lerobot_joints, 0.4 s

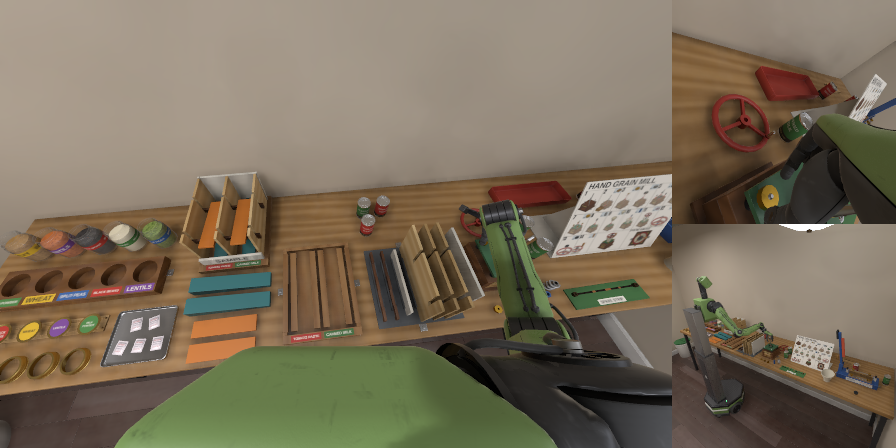R joints 11 36 84 -79 46, 475 -502 149, -17 -13 -98, 61 -79 0, 19, tips 15 23 125, 15 71 125, 6 43 74, -10 40 67. Torso joints 922. Base. Head 0 58. Camera 119 0 803, 53 0 -85, 0 -100 0
{"j1.pos": 10.7, "j2.pos": 35.7, "j3.pos": 83.7, "j4.pos": -79.0, "j5.pos": 46.2, "grip.pos": 20, "thumb_x.pos": 14.7, "thumb_y.pos": 22.7, "thumb_z.pos": 124.8, "index_x.pos": 14.9, "index_y.pos": 70.9, "index_z.pos": 125.1, "middle_x.pos": 6.4, "middle_y.pos": 43.2, "middle_z.pos": 74.4, "ring_x.pos": -9.8, "ring_y.pos": 40.2, "ring_z.pos": 66.6, "t1.pos": 922.2, "forward.pos": 0.0, "left.pos": 0.0, "turn_left.pos": 0.0, "pan.pos": 0.0, "tilt.pos": 57.9}

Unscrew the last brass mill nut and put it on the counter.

{"j1.pos": 10.7, "j2.pos": 35.2, "j3.pos": 80.9, "j4.pos": -78.7, "j5.pos": 60.8, "grip.pos": 20, "thumb_x.pos": 14.6, "thumb_y.pos": 22.5, "thumb_z.pos": 124.8, "index_x.pos": 14.5, "index_y.pos": 70.5, "index_z.pos": 126.0, "middle_x.pos": 5.6, "middle_y.pos": 43.2, "middle_z.pos": 74.0, "ring_x.pos": -9.8, "ring_y.pos": 40.2, "ring_z.pos": 66.8, "t1.pos": 922.2, "forward.pos": 0.0, "left.pos": 0.0, "turn_left.pos": 0.0, "pan.pos": 0.0, "tilt.pos": 57.9}
